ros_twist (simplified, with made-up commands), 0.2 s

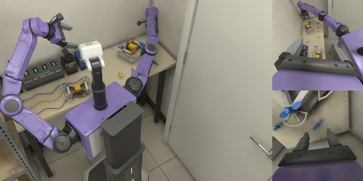R 407 -757 88, 0 0 -100, 91 -42 0, 60. L 306 -62 512, -6 -78 -63, -86 36 -37, 94. Base. Camera -637 470 1318, 46 -48 -75, -71 -71 2

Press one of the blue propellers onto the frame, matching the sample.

right_twist: {linear: {x: -0.002, y: -0.001, z: -0.065}, angular: {x: 0.01, y: 0.01, z: -0.02}}
right_gripper: {position: 0.060}
left_twist: {linear: {x: 0.000, y: 0.000, z: 0.000}, angular: {x: 0.00, y: 0.00, z: 0.00}}
left_gripper: {position: 0.094}
cmd_vel: {linear: {x: 0.000, y: 0.000}, angular: {z: 0.00}}
